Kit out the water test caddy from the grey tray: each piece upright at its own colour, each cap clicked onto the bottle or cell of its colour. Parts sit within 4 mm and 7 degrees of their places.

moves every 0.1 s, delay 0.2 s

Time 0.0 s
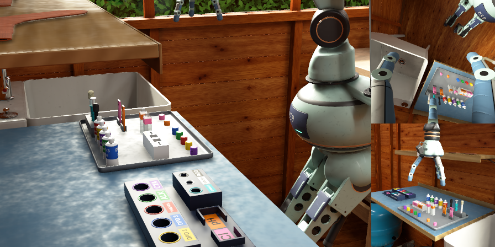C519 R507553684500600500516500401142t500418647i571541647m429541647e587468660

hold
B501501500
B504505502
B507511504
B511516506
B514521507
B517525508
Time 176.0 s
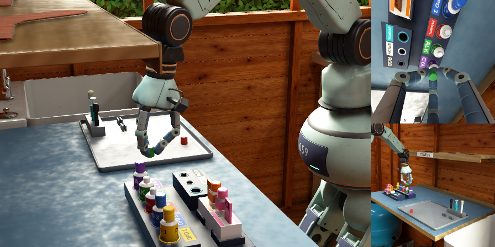C519 R478598494484599496401484495014t500485646i513507647m487508646e548497545

R499511495
Rt500509496
hold
hold
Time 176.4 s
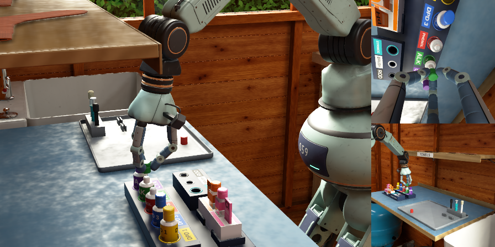C519 R477602489484599496401484495014t500485646i513507647m486507646e546501542

R500502500499500498500
R500505500498500497500
R500507500
R500507500
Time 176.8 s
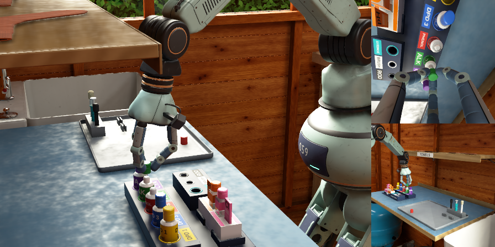C519 R477603489486599495401486495014t500484647i513507647m486507646e545502542

R500508500
R500509500
R500506500
hold
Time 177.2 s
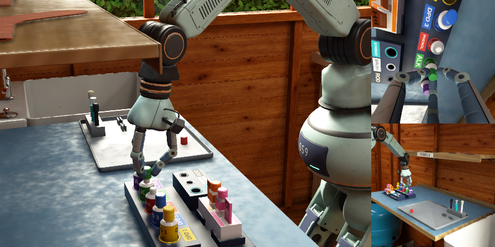C519 R477606489487599494401486495014t500484647i513507647m486507646e544503541

hold
Rt500507496i491494495m508496496
R500499500t500503499i497498499m503499499
R500498500t500499500i501501500m499501500
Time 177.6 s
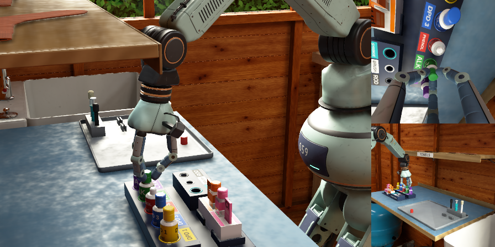C519 R477607489487599494401486495015t500484647i513507647m486507646e544503541

R500497500t500497500i503501500m497501500
R500490500t500495500i504502500m496502500
R500483502t500493500i508504499m493504500
R502480513i506503500m496503501
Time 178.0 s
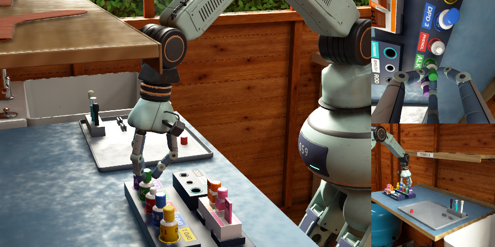C519 R477605489487599494401486495021t500481647i516509647m484509646e545502542

R505482526t500497500i503502500
R508491542
R511501554500500501500
R511508559
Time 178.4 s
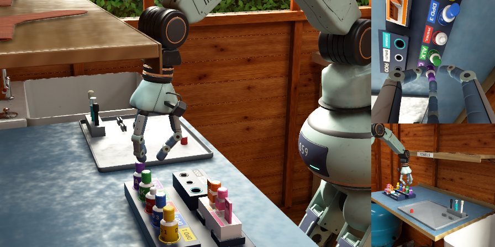C519 R479598499486599494401486495032t500476647i521512647m480512647e549494549

R512510561501500501500
R512511561
R512511561
R511511561500500501500
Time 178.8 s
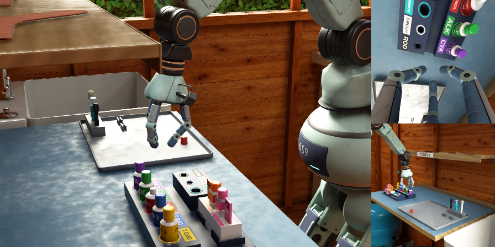C519 R485602526484599494401484495032t500476647i521512647m480512647e553485562

R511510561
R512510561501500501500
R512511561
R511511560501500501500
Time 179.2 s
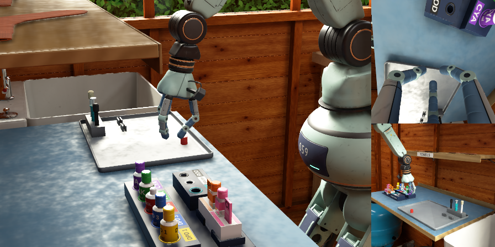C519 R490607552483598493402482495032t500476647i521512647m480512647e556480572

R511510557
R510510551
R508510542501500501500
R505513530
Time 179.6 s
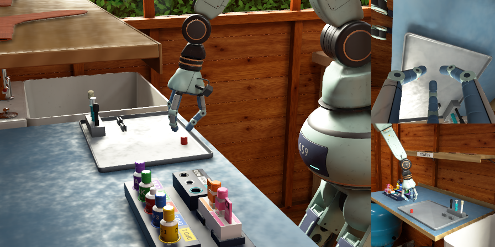C519 R495611577482598493402481495032t500476647i521512647m480512647e556478582

R504514519
R502509509
R501503503
hold
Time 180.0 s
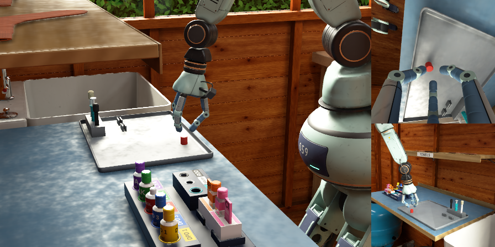C519 R497616586481598494402481495032t500476647i521512647m480512647e554480585

hold
R500508500
R500516500
R500519500
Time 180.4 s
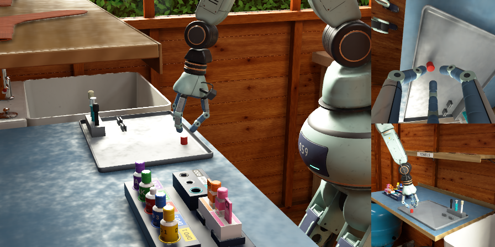C519 R497617586481598494402480495032t500476647i521512647m480512647e552481585

R499516499
R500509499
R500503500
hold
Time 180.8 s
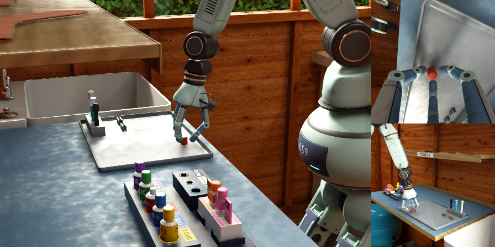C519 R497624586481598494402481495032t500476647i521512647m480512647e547484585

hold
R500500500t500506500i495497500m505497500
hold
Rt500506500i495497500m505497500
Rt500506500i495497500m505497500
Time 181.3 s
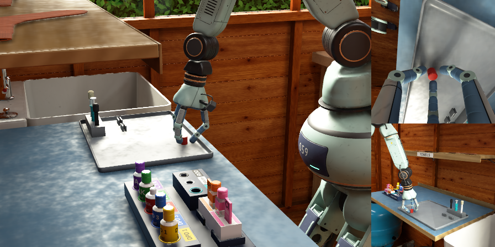C519 R497624586481598494402481495027t500479647i519511647m482511647e547484585

Rt500505500i495497500m505497500
Ri495497500m506497500
Rt500505497i493496496m507496496
Rt500510495i487493492m513493492
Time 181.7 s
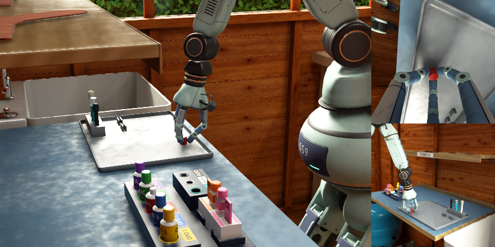C519 R497624586481598494402481495017t500484647i514508648m486508648e547484585

Rt500514492i483490488m518490488
Rt500513493m517490489
Ri484491491
Ri484491491
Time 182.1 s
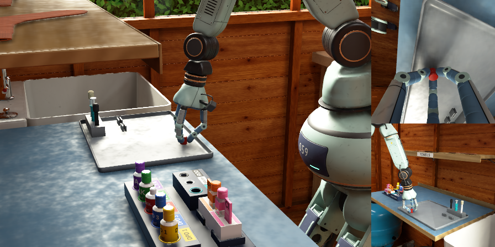C519 R497624586481598494402481495014t500485646i513507646m487507647e547484585

Rm517491490
R500498499
R500490496
R499481491
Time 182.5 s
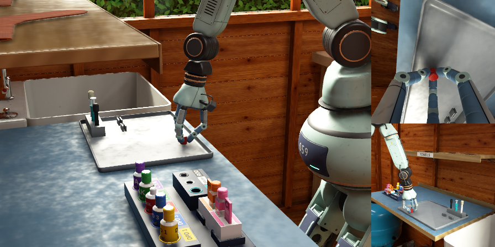C519 R497624586481598494402481495014t500485646i513507646m487507647e547484585

R497478477
R495480462
R493483450
R492486443501500499500
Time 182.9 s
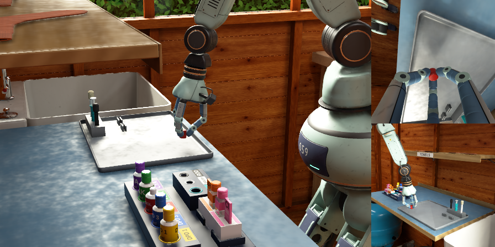C519 R496616579481598494402480495014t500485646i513507646m487507647e554480581

R492488442
R493489442
R493489441
R492489441500500500500
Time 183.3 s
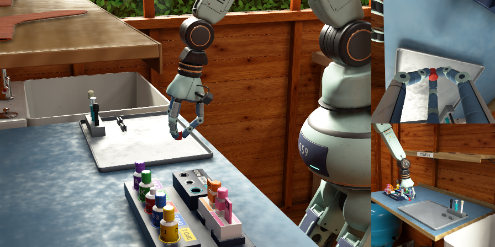C519 R492610555482598496402482494014t500485646i513507646m487507647e556480571

R492490442
R492489441500500499500
R493489443
R492489441500500500500
